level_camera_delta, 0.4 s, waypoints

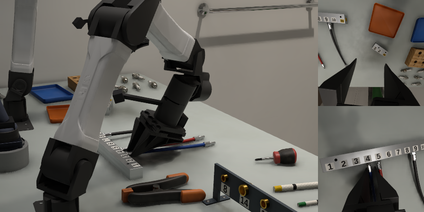R -51 455 1115, -41 91 4, -44 -24 86, 19. L -130 323 1419, -1 100 1, -34 -2 94, 75. Camera 1278, 1 30 95, 100 -2 0

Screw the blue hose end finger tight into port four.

R498504493551497525481 L500500500500500500500
